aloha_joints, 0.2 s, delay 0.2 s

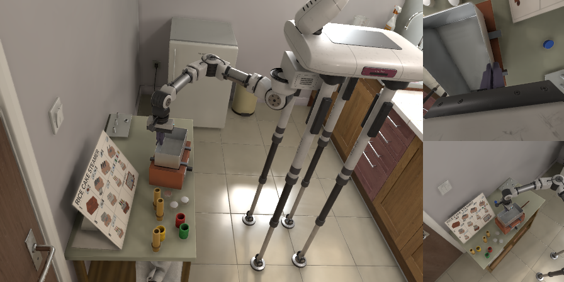R joints 36 96 -94 95 95 -85 -21, 765 111 166, 0 0 -100, 99 -17 0, 3. Torso joints 664. Base. Camera 712 1255 1113, -12 -77 -62, -99 6 12
[0.622, 1.671, -1.649, 1.665, 1.666, -1.481, -0.366, 0.02, 0.664, 0.000, 0.000, 0.000]

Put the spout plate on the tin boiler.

[0.618, 1.673, -1.645, 1.657, 1.677, -1.492, -0.370, 0.13, 0.664, 0.000, 0.000, 0.000]
